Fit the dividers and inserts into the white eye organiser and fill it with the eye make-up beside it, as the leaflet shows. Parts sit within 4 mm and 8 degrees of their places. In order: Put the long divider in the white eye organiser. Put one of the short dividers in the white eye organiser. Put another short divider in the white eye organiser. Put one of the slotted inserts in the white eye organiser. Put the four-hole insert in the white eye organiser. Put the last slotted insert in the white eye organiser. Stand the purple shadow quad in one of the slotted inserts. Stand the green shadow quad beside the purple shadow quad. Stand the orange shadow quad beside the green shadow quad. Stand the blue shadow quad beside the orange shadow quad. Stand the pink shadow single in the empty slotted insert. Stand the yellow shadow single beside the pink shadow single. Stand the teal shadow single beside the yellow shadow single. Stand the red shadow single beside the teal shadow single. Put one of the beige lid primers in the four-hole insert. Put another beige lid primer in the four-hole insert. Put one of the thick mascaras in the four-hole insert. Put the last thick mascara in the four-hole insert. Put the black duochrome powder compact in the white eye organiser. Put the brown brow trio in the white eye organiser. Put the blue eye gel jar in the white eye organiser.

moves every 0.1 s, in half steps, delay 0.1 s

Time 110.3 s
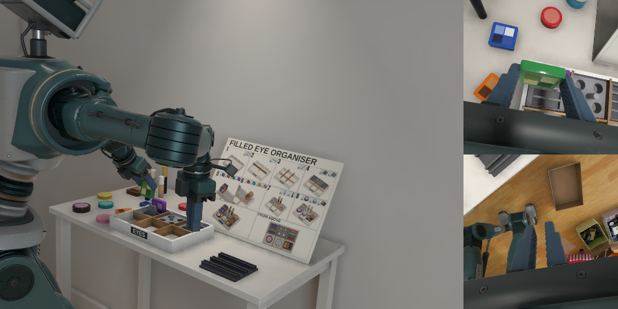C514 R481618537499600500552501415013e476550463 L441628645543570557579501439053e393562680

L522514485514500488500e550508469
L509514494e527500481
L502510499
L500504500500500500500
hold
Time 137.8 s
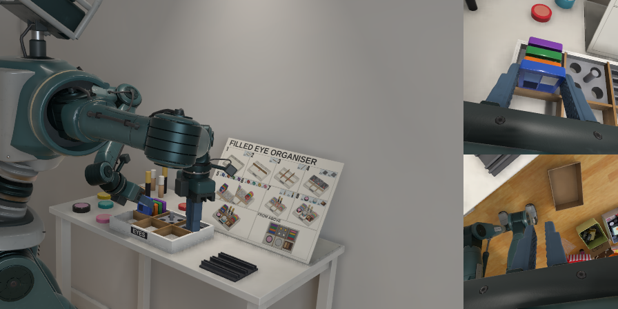C514 R481618537499600500552501415013e476550463 L439638636549556566580501440054e416563660

L501512502
L497510499
L500514500
L500500500498500501500
hold
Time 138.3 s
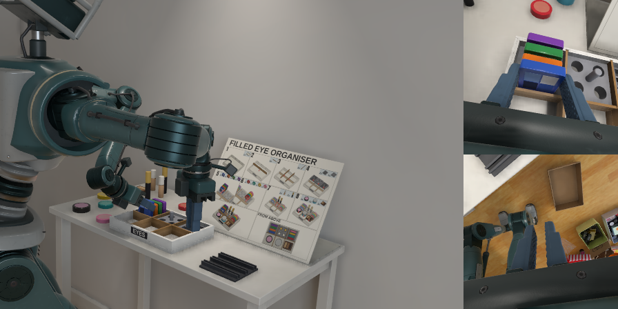C514 R481618537499600500552501415013e476550463 L440640636549556566580501440053e416564660

hold
hold
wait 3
L498500501
hold
L497502499
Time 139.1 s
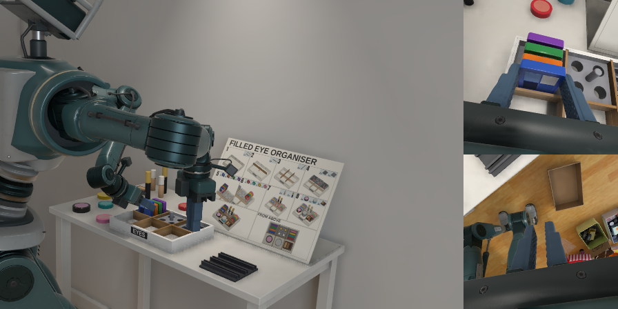C514 R481618538499600500552501415013e476550463 L439640636549557566580501440053e416564660

L499502498502500499500
hold
L502504499
L501504502
hold
L499504503
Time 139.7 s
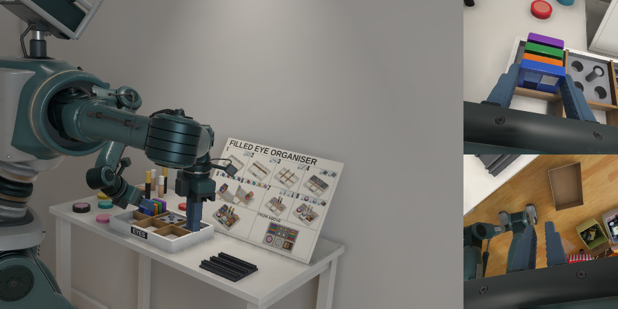C514 R481618537499600500552501415013e476550463 L439640636550556566580501440053e416564660

L498506501
L498510501
L498512501
L500500500
hold
hold
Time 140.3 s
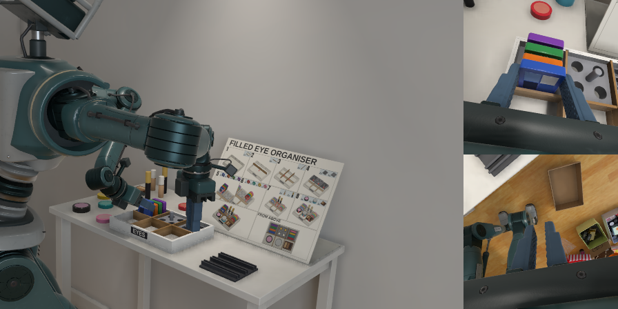C514 R481619537499600500552501415013e476550463 L439640636550556567580501440053e416565660

hold
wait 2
L500498500
L500494500
L500490500
L500490500
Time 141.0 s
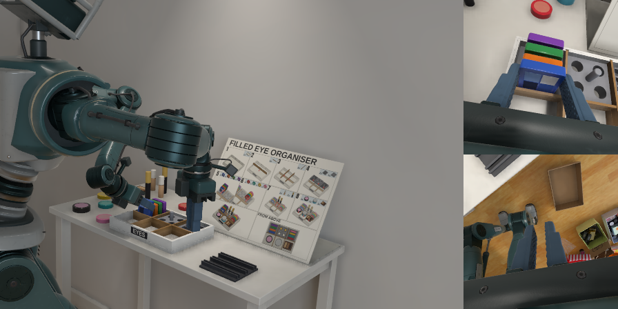C514 R481618538499600500552501415013e476550463 L439640636549557566580501440053e416564660

hold
hold
hold
L500492500
L498484501503500497500
L497484499507500495500
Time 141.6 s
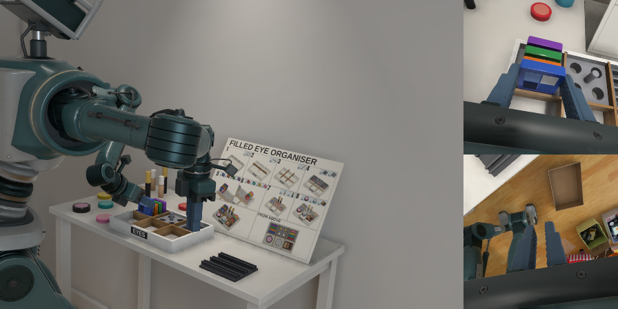C514 R481618538499600500552501415013e476550463 L439638636549557566580501440053e416563660

L497492497510500494500
L495500498512500493500
L495506498511500491500
L497514497510500492500
L499516498
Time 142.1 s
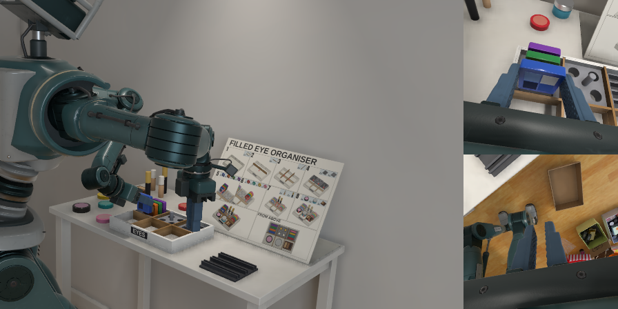C514 R481618538499600500552501415013e476550463 L438637636553546571580501440053e418568656

hold
L500504500
hold
hold
hold
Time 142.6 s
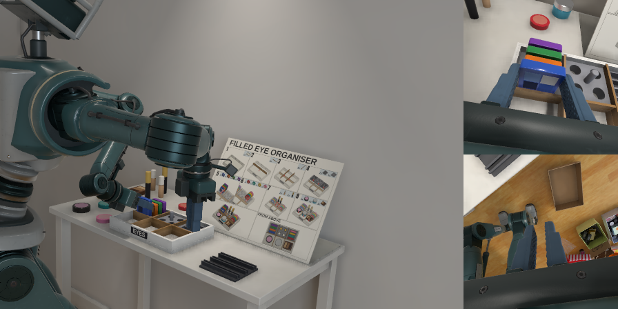C514 R481618538499600500552501415013e476550463 L438639635553545572580501440053e418569655

L501502502
L503502503
L506504504
L506504504497500499500
L503506503
L501508502
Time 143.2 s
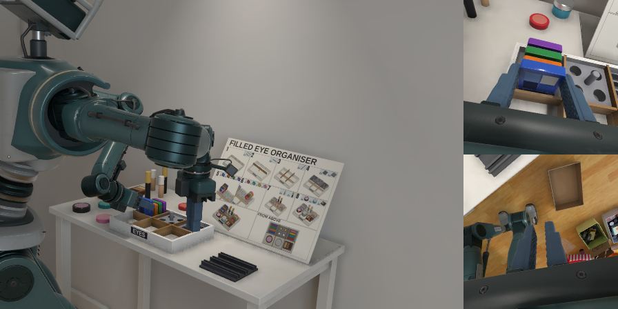C514 R481618538499600500552501415013e476550463 L439640636554546571580500440053e418569656

L500510500
L499512498
L500500500500500500500
hold
hold
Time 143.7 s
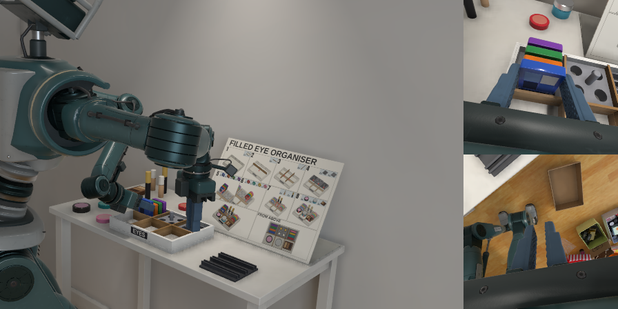C514 R481619538499600500552501415013e476550463 L439640637554545572580501440053e418569656

hold
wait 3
L501502497498500501500
hold
L500502496498502501500
hold
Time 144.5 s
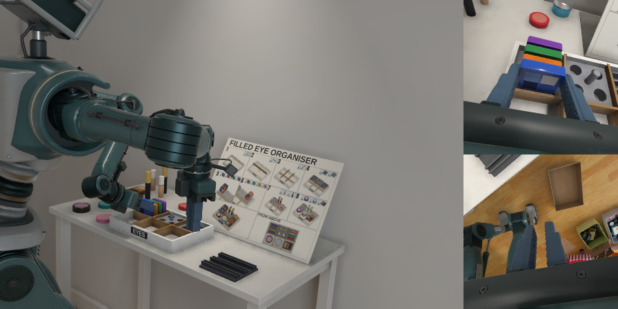C514 R481618538499600500552501415013e476550463 L439640636554546571580501439053e418569656

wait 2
L502502499
L501502502
hold
L498500501
L498504501
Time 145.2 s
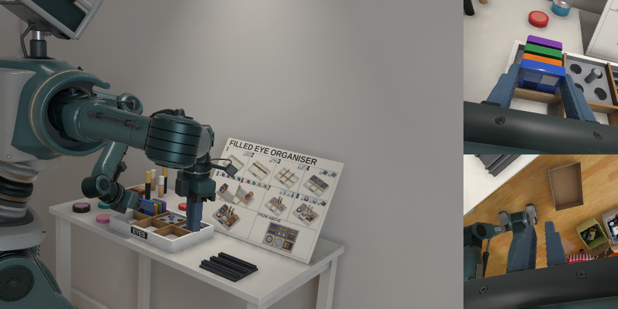C514 R481618538499600500552501415013e476550463 L439641636554546571579501439053e418569656

L500508500
L502510499
L501510497
L500510500
L500510500
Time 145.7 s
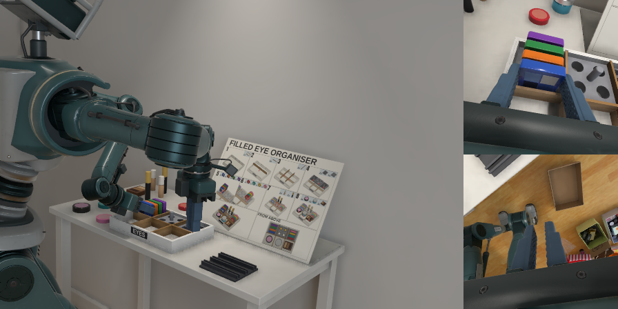C514 R481618538499600500552501415013e476550463 L439643636554546571579501439053e418571655

hold
hold
L500504500498500501510
L500504500498500501505
hold
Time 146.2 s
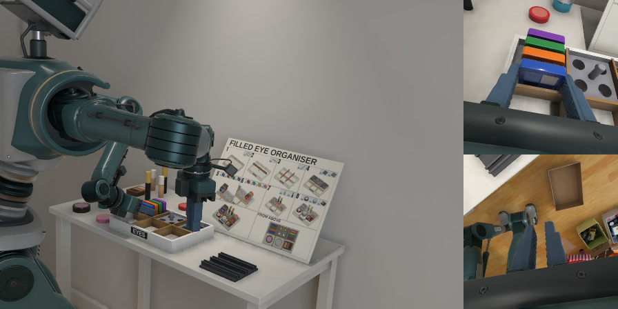C514 R481618538499600500552501415013e476550463 L439644636554546571579501439060e417572655

hold
hold
hold
hold
hold
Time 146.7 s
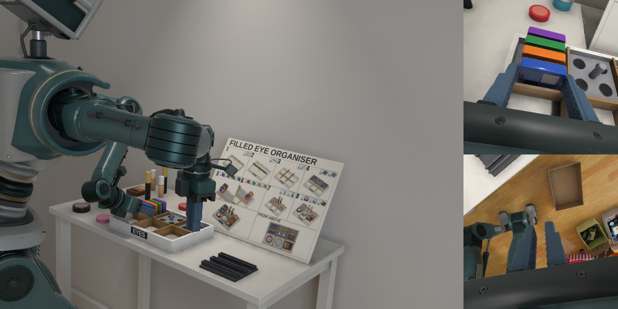C514 R481618538499600500552501415013e476550463 L439644636554546570579500439058e417572655

L500490500
L500478500
L500460500
L498446501
L494444500493500505500
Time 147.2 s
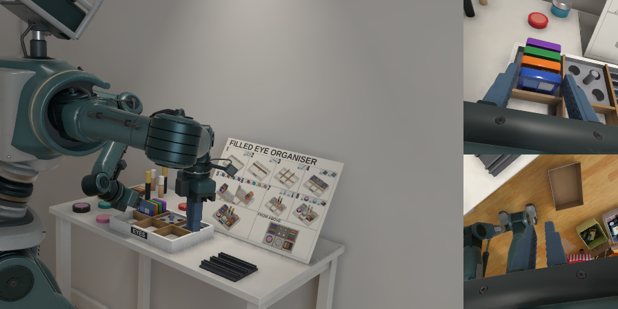C514 R481618538499600500552501415013e476550463 L439638636554546570579500439058e417569656

L488450503486500512509
L479470502474500521500e466444550
L470490501465500530500e452442558
L462506502458500534500
L460516501455500538500
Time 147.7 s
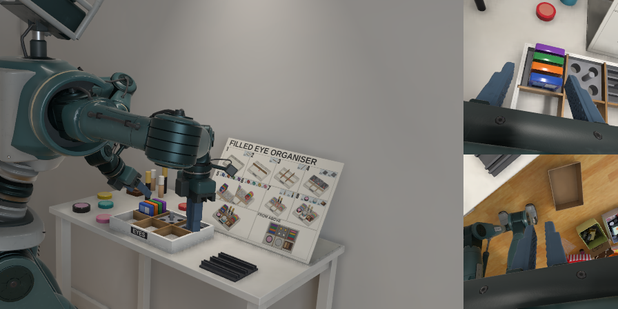C514 R481619537499600500552501415013e476550463 L434630636544569557579501439067e410555668

L458520502451500539500
L457520500449500540500e401468560
L459518499449500540500e409470546
L461518501451500539500e412496538
L461520501451500539500e414524533
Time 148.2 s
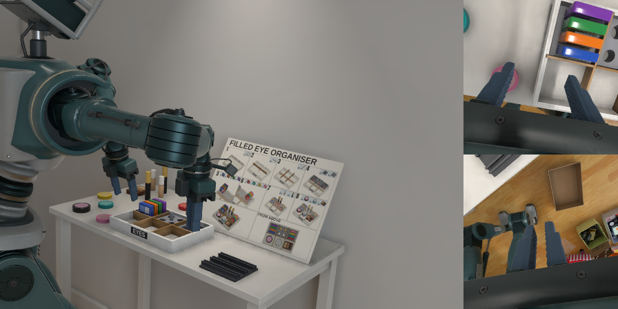C514 R481619537499600500552501415013e476550463 L423635637513598518579501439067e386545683

Re500498500 L460520501451500539500e433524521
L458520502449500540500
L459518499451500539500
L460520501451500539500
L461522501454502536500
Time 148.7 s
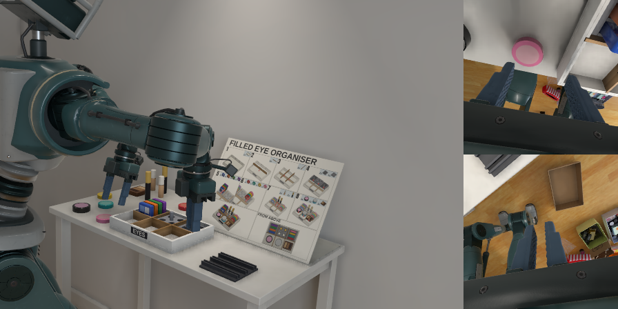C514 R481618537499600500552501415013e476550463 L411641637475591468579501439067e369554689

L468526500463502530500
L478528500472500522500
L487524501486500512500
L494518500494500507500
L498510501
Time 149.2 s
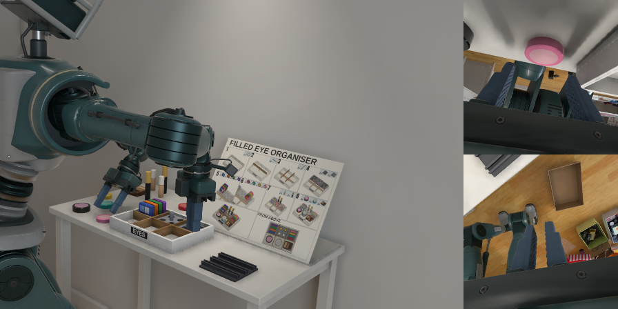C514 R481618538499600500552501415013e476550463 L405647637460577449579500439067e370561688

hold
hold
hold
L500506500
L500514500
L500522500
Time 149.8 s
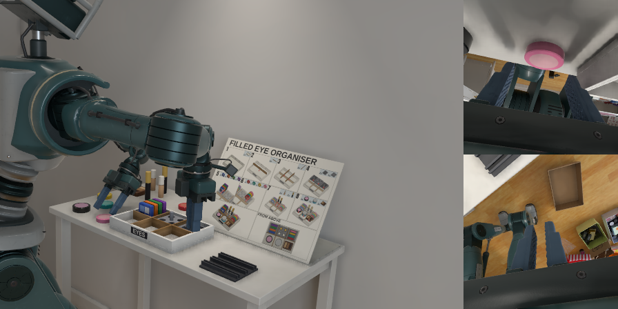C514 R481618537499600500552501415013e476550463 L405649637460576449579501439067e371563687

L500528500
L500524500
L500516500501500497479
L500508500
L500502500500500500500
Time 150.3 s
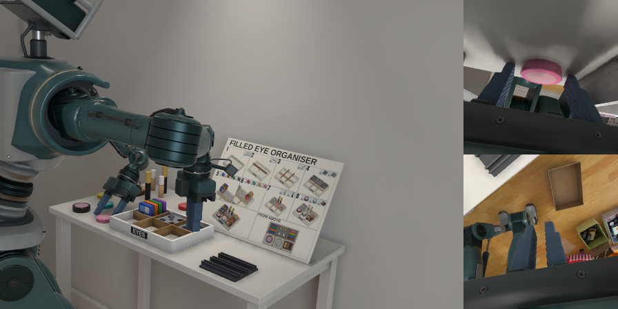C514 R481618538499600500552501415013e476550463 L405654637460577450579500439061e372565687

L500500500
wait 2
L500498500
L500490500
L500480500
L504462498502500499500
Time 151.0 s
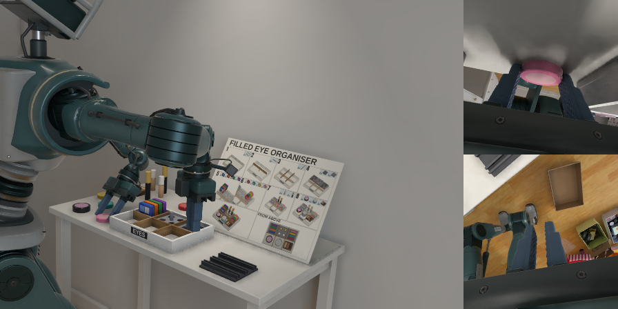C514 R481618538499600500552501415013e476550463 L405653637460576449579501439051e372564687

L510444498505500496500
L526432494513500490500e498454505
L545430488521500483500e510446503
L570434482533500474500e535440495
Re499506498 L589444479540500466500
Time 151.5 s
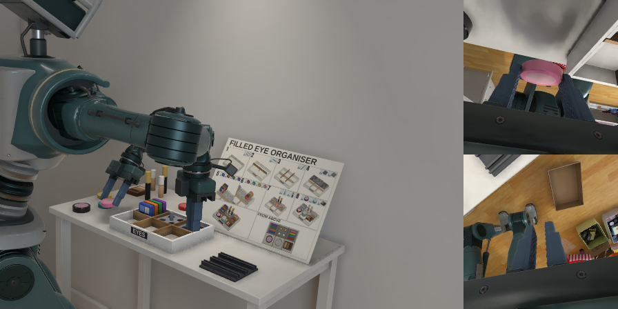C514 R481619538499600500552501415013e476549463 L413637635468586460579501439051e373552688

L600454475545500462500
L603462473549500461500
L604470475551500460500e601446446
L605482477550500458500e606452431
L606494479550500458500
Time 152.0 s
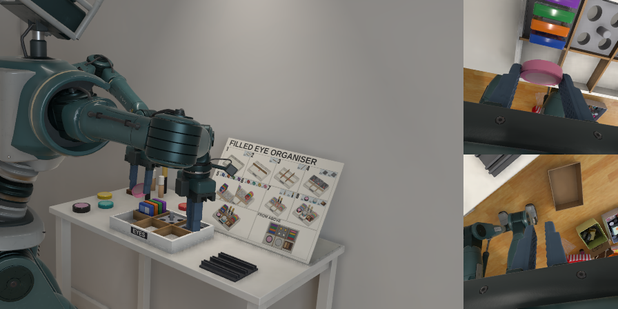C514 R481618538499600500552501415013e476550463 L440626629501600503579501439051e398538676

L606504479549500461500
L605512477549500461500
L603522478549500461500
L598534480547500461500
L586544482540500466500e561570402
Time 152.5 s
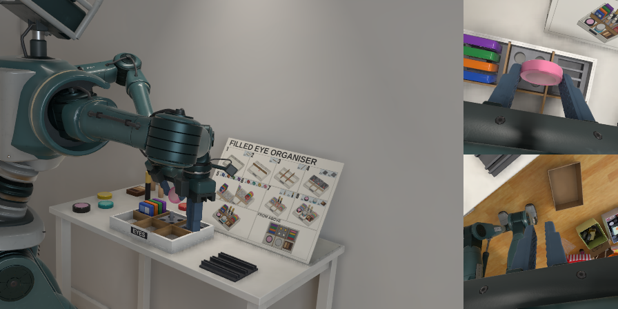C514 R481618537499600500552501415013e476550463 L468628624534582546579501439051e423542650

Re500498500 L563550485531500475500e536588436
L539550491519500484500e515590464
L517540500510500492500e503564486
L503528503
L497516503
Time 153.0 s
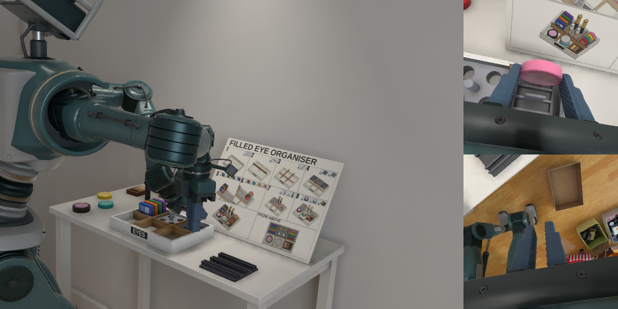C514 R481618538499600500552501415013e476550463 L481639621547564561579500439051e428559640

hold
hold
hold
hold
L501500502
L502504504
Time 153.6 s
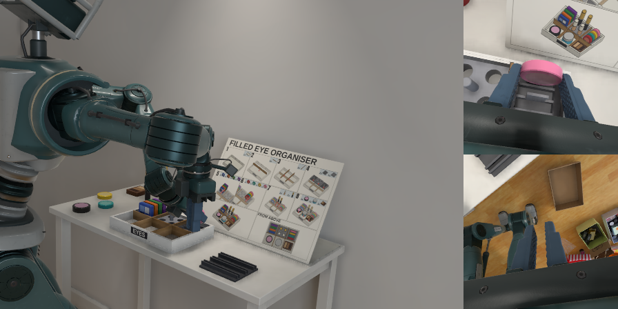C514 R481618537499600500552501415013e476550463 L480641621547564561579501439051e428560640

L503506503501500497500
L501508502
L500510500
L500510500
L500510500e495520504
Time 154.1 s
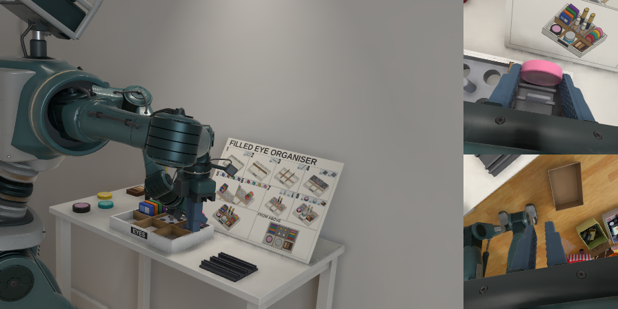C514 R481618537499600500552501415013e476550463 L481643622547563562579500439051e428561640

L500510500e494524507
L500500500500500500500e500500500
L500500500498500501500e503490497
hold
hold
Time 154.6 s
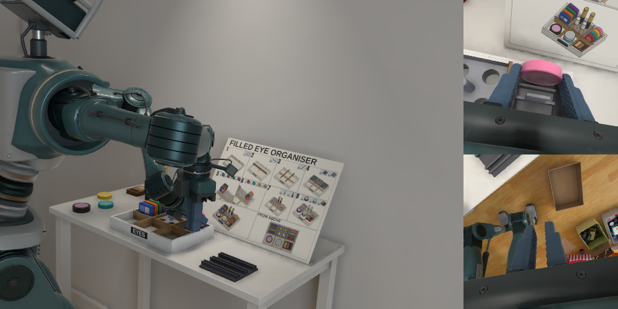C514 R481618537499600500552501415013e476550463 L481643622548563562579500439051e428562640

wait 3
L500502500499500503500
L499502498497500503500
hold
L497502499
L500500500
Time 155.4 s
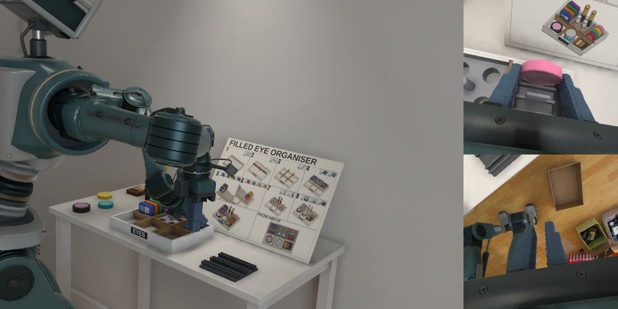C514 R481619537499600500552501415013e476550463 L481643621547564561579500439051e428562640

L502500499
L503502501
hold
L499502503
hold
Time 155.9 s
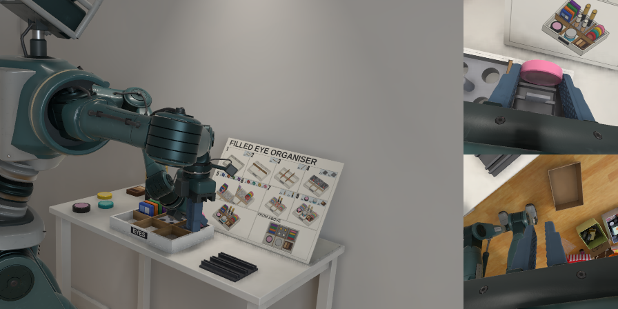C514 R481618537499600500552501415013e476550463 L481644622547564561579500439051e427562640

L498504501
L499508498
L499510498
L500510500
L500510500
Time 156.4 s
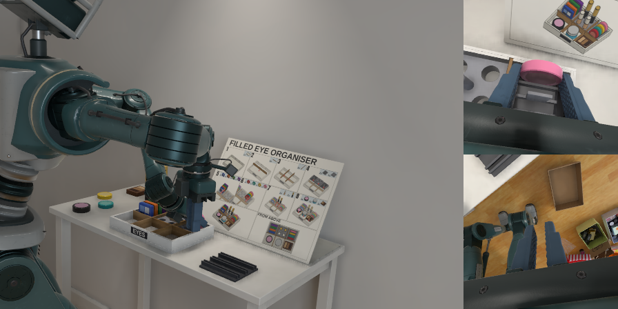C514 R481618537499600500552501415013e476550463 L481645622547564561579500439051e427563640

L500510500
hold
L500504500
hold
hold
L500500500500500500500
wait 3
L501500502500500500510
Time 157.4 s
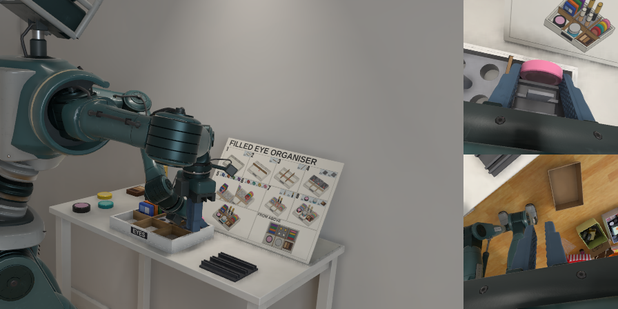C514 R481618537499600500552501415013e476550463 L481646622547564561579500439051e427565639

L501500502500500500505
hold
hold
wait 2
L499492498
L499482498
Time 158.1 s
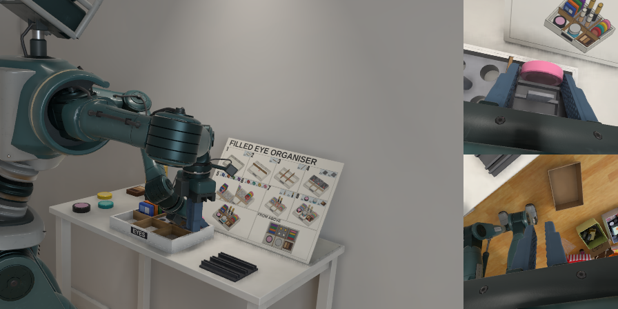C514 R481618537499600500552501415013e476550463 L481646622547564561579500439056e427564640

L498462501499500503500
L494446507497500503500
L480442519492500507500
L462450533484500513511
L438466553474500521500
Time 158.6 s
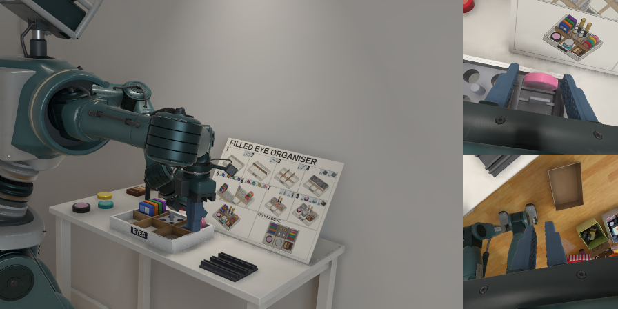C514 R481619537499600500552501415013e476550463 L478635624544568558579501439056e424554650

L418484568467500526500e424450611
L408498576463500530500
L401502581460498534500
L398508584460498534500
L401510581459500532500
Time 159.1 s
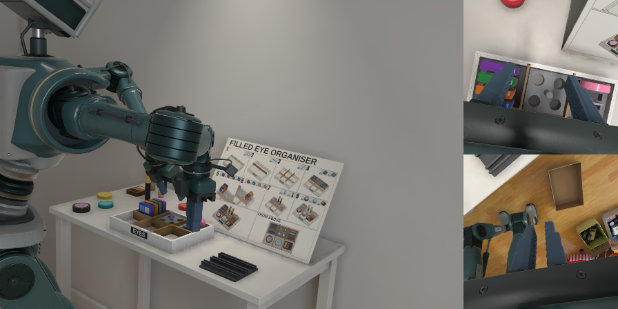C514 R481619538499600500552501415013e476549463 L454632643523592532579501439067e396545678

L402514583460500534500e370494562
L402516583462500533500e383498541
L402518583462500533500
L403520580461500531500
L405526580462500533500
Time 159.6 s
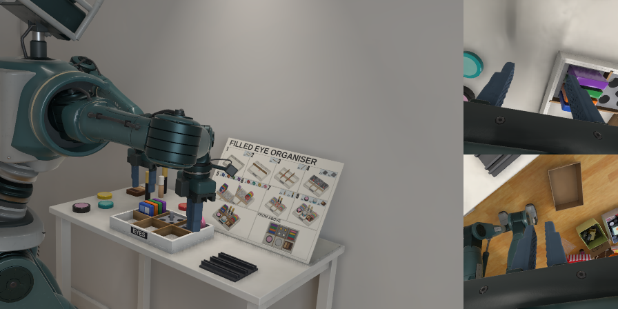C514 R481618537499600500552501415013e476550463 L427636664495600495579501439067e365546689

L405528580462500533500
L407530579462500533500
L406532577463500530500
L416530569467502526500
L427526560473502524500e524530497
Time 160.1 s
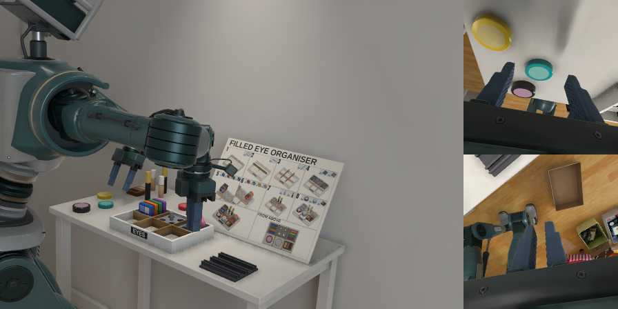C514 R481618537499600500552501415013e476550463 L404643683471588463580501440067e358554690

L451518544482502518500
L472512527487500512500
L487506512
hold
L498500501
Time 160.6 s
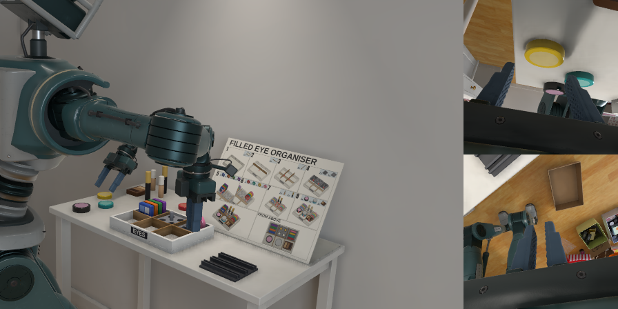C514 R481619538499600500552501415013e476550463 L391647692460576448580501440067e363560689

hold
hold
hold
L503506501
L503514501
L503524501
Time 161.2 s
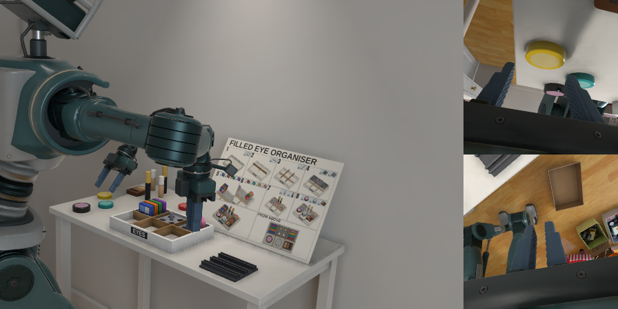C514 R481618537499600500552501415013e476550463 L391648693460576449579501439067e363560689

L501528502
L500526500
L500518500501502497480
hold
L500502500500500500500
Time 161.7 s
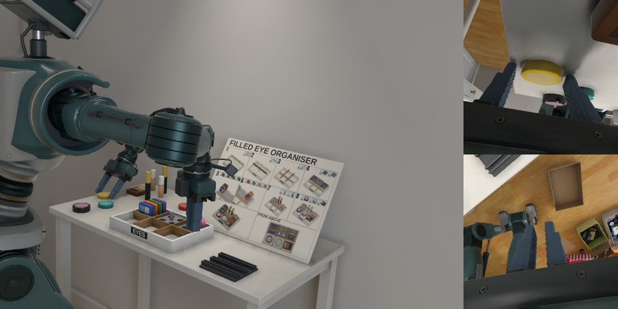C514 R481618538499600500552501415013e476550463 L391653693460576449579500439058e366564688

hold
L502498499
L503494497502500499500
L508484493503500497495
L520472481508500493500e470478506
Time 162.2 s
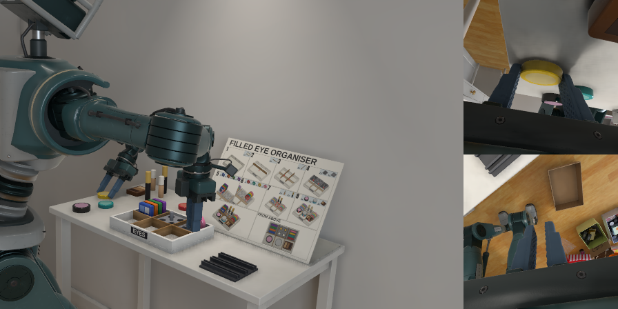C514 R481618538499600500552501415013e476550463 L392652692461577450579500439051e365563688

L537462468514500488500e462470507
L555454450523500482500
L569448437530500477500
L575450431531500475500
L579454425532500472500
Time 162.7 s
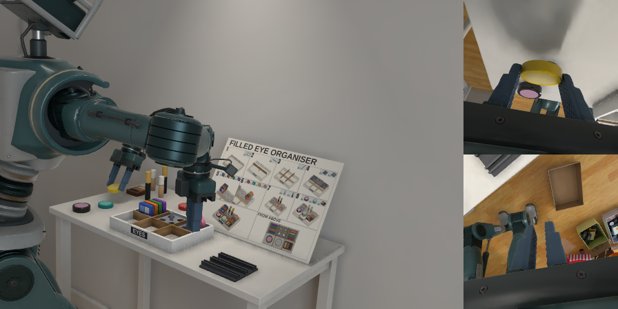C514 R481619537499600500552501415013e476550463 L405641681473590467579501439051e357555690

L582460421534498471500
L584464420534498471500
L584468420534500471500e566470493
Re500498500 L585472422534500471500
L586478420535500470500
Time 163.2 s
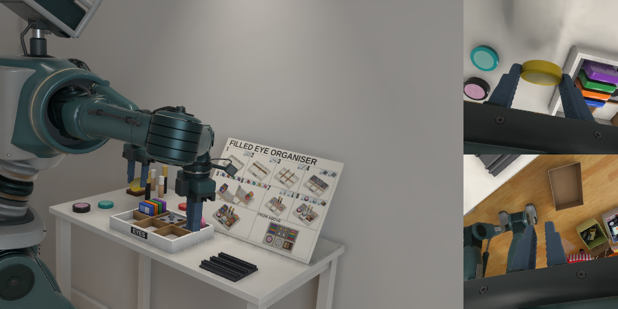C514 R481618538499600500552501415013e476549463 L429631661498600499579501439051e365547689

L586484420536500472500
L587488422535500470500e629492445
L588494419537500470500
L590498418538500467500
L589504421537498468500
